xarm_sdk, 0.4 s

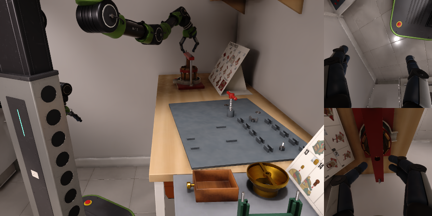R 856 -233 1117, 16 14 -98, -57 82 2, 48, tips 0 -33 145, 12 32 147, -12 32 147. L 191 221 746, 30 0 -95, -95 0 -30, 126, tips 0 75 145, 12 -74 147, -12 -74 147. Base. Camera -629 -921 1339, 80 49 -36, 51 -86 -4
right.set_servo_cartesian([856.3, -232.9, 1117.2, 178.6, 12.4, -145.5])
right.set_gripper_position(321)
right.move_thumb(0.0, -32.8, 145.2)
right.move_index(11.5, 31.6, 146.5)
right.move_middle(-11.5, 32.3, 147.0)
left.set_servo_cartesian([191.0, 220.8, 746.0, -162.7, 0.1, -90.1])
left.set_gripper_position(850)
left.move_thumb(0.0, 75.1, 145.4)
left.move_index(11.5, -74.0, 146.6)
left.move_middle(-11.5, -74.0, 146.6)
base.move(0.0, 0.0, 0.0)

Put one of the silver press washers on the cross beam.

right.set_servo_cartesian([856.8, -232.9, 1119.4, 178.5, 12.3, -145.5])
right.set_gripper_position(381)
right.move_thumb(0.0, -39.8, 147.2)
right.move_index(11.5, 38.6, 148.5)
right.move_middle(-11.5, 38.3, 148.0)
left.set_servo_cartesian([191.2, 220.6, 746.1, -162.7, 0.2, -90.1])
left.move_index(11.5, -74.1, 146.5)
left.move_middle(-11.5, -74.1, 146.5)
base.move(-0.3, 0.0, 0.0)
